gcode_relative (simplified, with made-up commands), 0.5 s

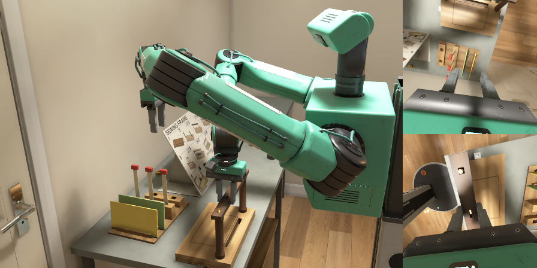R 373 87 184, 0 1 -100, 100 -1 0, 29. L 596 60 390, 0 -1 -100, 0 100 -1, 46. Base. Camera 58 1136 802, 33 -88 -35, -94 -33 -3

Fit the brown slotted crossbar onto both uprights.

T1 G91 G1 X0.0 Y1.0 Z1.5 A0.4 B0.0 C-0.1 S46.4
